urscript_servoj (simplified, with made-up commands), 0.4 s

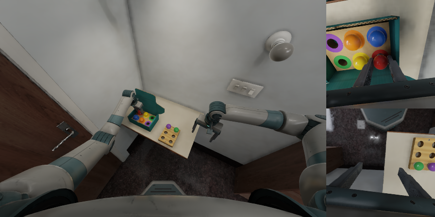R joints 59 53 -85 124 63 -84 105, 452 -255 168, 0 0 -100, 55 83 0, 110. L joints 36 10 -20 66 23 -83 -14, 736 206 61, 22 -11 -97, 47 88 1, 42. Torso joints 886. Base. Head 0 50. Camera 130 -1 826, 64 0 -77, 0 -100 0
right: servoj([1.0310, 0.9213, -1.4843, 2.1618, 1.1037, -1.4669, 1.8353])
right: rq_move(37)
left: servoj([0.6338, 0.1806, -0.3528, 1.1452, 0.4068, -1.4560, -0.2508])
left: rq_move(171)
set_torso([0.886])
set_base([0.000, 0.000, 0.0000])
set_head([0.0003, 0.8743])

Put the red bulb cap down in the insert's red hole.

right: servoj([1.0321, 0.9220, -1.4836, 2.1635, 1.1048, -1.4681, 1.8361])
left: servoj([0.6329, 0.1814, -0.3535, 1.1488, 0.4068, -1.4593, -0.2497])
left: rq_move(177)
set_base([0.000, 0.000, -0.0006])
